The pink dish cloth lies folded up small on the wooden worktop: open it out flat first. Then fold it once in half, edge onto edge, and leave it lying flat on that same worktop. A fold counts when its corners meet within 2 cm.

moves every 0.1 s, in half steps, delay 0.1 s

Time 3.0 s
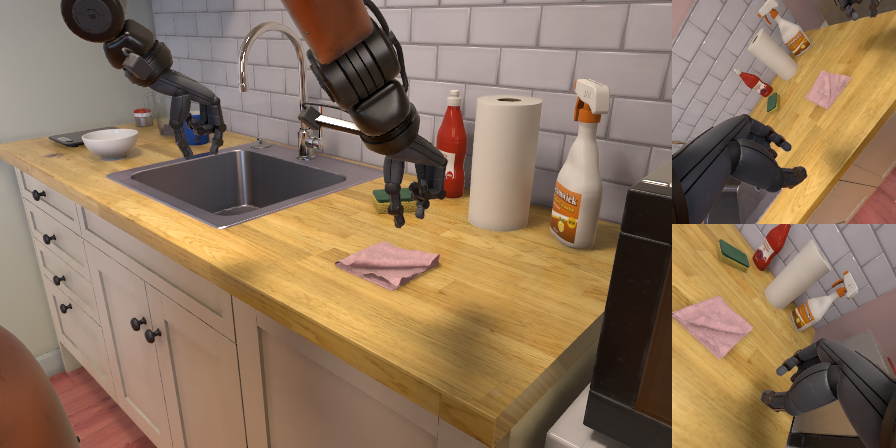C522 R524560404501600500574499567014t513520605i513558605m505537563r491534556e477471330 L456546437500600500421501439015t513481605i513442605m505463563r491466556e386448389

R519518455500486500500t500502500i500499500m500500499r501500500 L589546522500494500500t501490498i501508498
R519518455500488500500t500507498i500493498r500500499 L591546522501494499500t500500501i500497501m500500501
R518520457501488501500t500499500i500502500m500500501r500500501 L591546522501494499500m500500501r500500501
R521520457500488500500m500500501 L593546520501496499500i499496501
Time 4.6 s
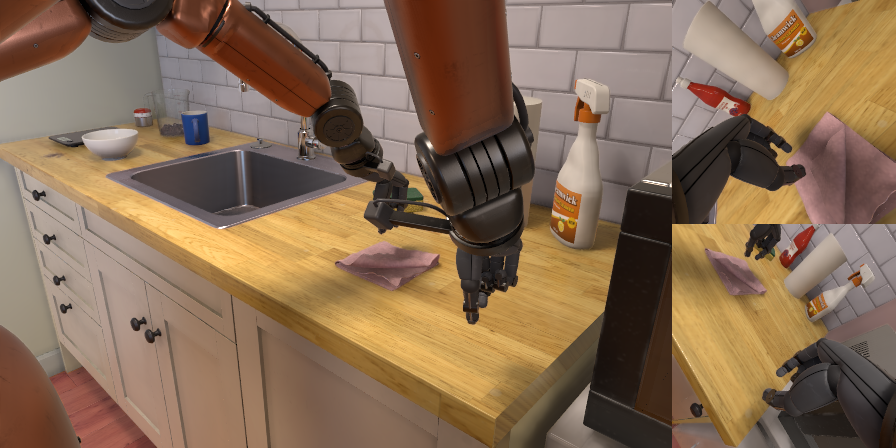C522 R538573375500600501551499586011t513522604i512556605m505537563r492534555e497473307 L522580450500600500429500430011t513478605i513444605m505463563r491466556e445494402

hold
L500498500
hold
L499500501
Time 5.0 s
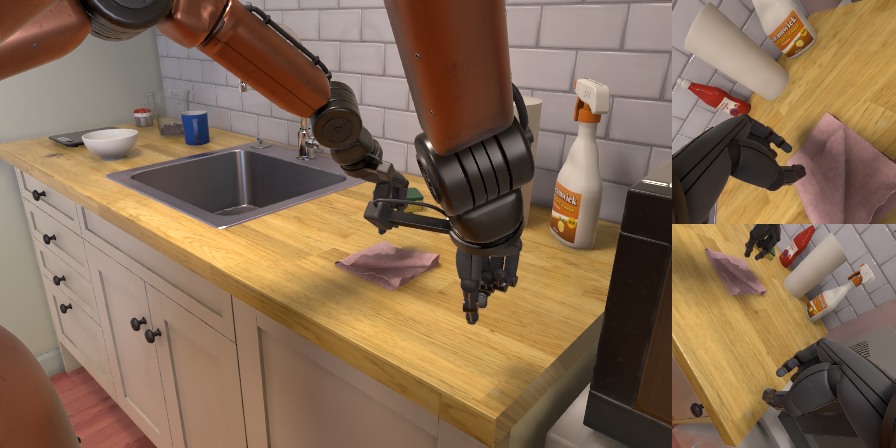C522 R538573375500600501551499586011t513522604i512556605m505537563r492534555e497473307 L522580450501600501429501430011t513478605i513444605m505463563r491466556e445494401

L500512500
L501526501499500501500
L501538501
L501544501499500501500
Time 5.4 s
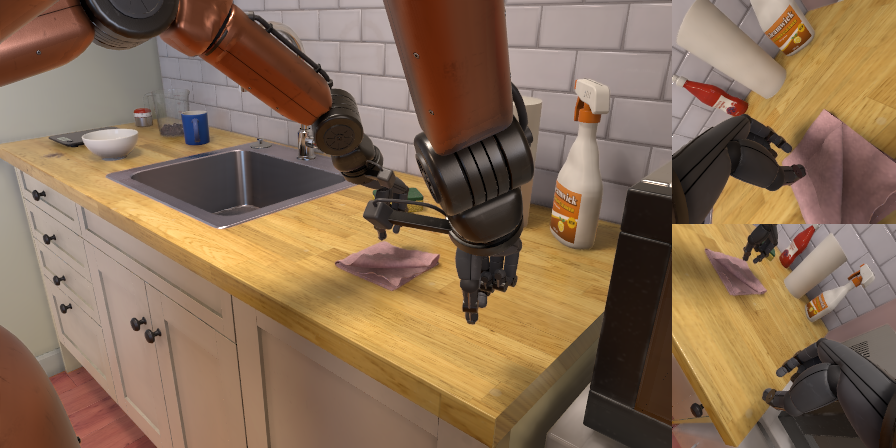C522 R538573375500600501551499586011t513522604i512556605m505537563r492534555e497473307 L522584451500600500429500430011t513478605i513444605m505463563r491466556e445496402

L501536501
L500524500
L500516500
L500512500
